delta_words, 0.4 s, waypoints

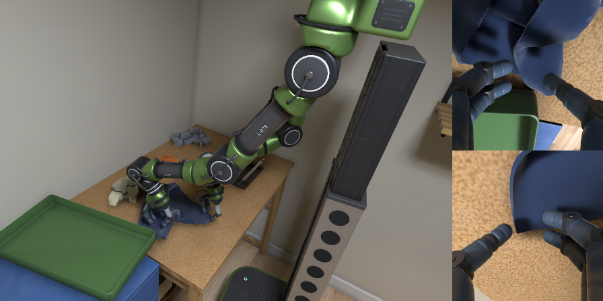R 46 894 936, -4 100 5, -60 -6 80, 32, tips 0 -25 145, 12 24 147, -12 24 147. L -155 881 853, 1 100 0, 94 0 -33, 32, tips 0 25 145, 12 -24 147, -12 -24 146. Base. Camera 939, 7 52 85, 99 -13 0

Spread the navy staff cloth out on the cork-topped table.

R down 27 near 7 tipaway 0 open 1t500500500i500500500m500500500 L left 8 down 35 away 5 tipnear 1 cw 1 tipright 2 open 1t500501500i500499499m500500500 B500500500
